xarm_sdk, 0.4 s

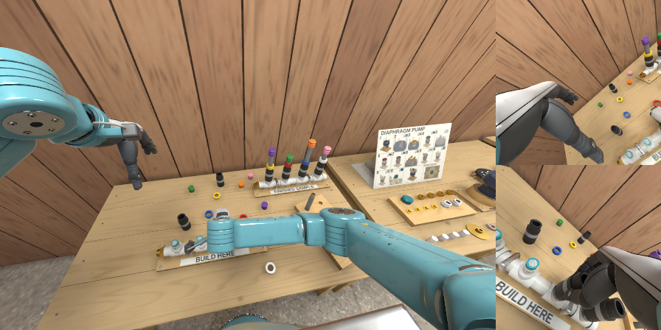R 408 26 129, 0 0 -100, 100 -6 0, 30, tips 17 24 124, 18 70 126, 4 69 125. L 441 173 439, 0 0 -100, -100 0 0, 96, tips 15 12 123, 21 -106 124, 4 -106 125. Base. Camera 122 -14 700, 72 -13 -68, -17 -98 0
right.set_servo_cartesian([407.5, 25.9, 128.6, -180.0, -0.2, 86.8])
right.set_gripper_position(268)
right.move_thumb(16.6, 24.2, 124.3)
right.move_index(17.5, 69.7, 125.7)
right.move_middle(3.8, 69.2, 125.4)
left.set_servo_cartesian([440.9, 172.8, 439.3, 179.9, 0.0, -90.0])
left.set_gripper_position(850)
left.move_thumb(15.2, 12.0, 123.1)
left.move_index(21.2, -105.7, 124.2)
left.move_middle(4.1, -106.2, 125.3)
base.move(0.0, 0.0, 0.0)

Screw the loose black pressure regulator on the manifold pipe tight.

right.set_servo_cartesian([406.6, 24.7, 128.5, -179.9, 0.1, 85.5])
right.set_gripper_position(128)
right.move_thumb(21.5, 74.2, 97.3)
right.move_index(19.5, 30.6, 107.6)
right.move_middle(5.1, 49.7, 117.2)
left.set_servo_cartesian([440.6, 172.3, 439.4, 180.0, 0.0, -90.0])
base.move(0.0, 0.1, 0.0)
